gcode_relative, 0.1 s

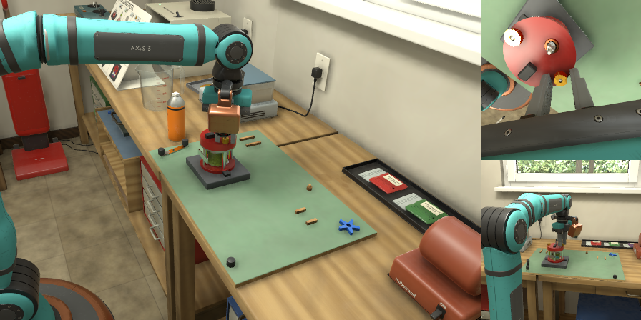R 557 -253 134, 0 0 -100, 65 -76 0, 26. Camera -95 -883 621, 64 57 -52, 69 -72 6

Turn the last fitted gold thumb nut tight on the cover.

G91 G1 X0.0 Y0.0 Z0.0 A0.0 B0.0 C11.6 S26.4
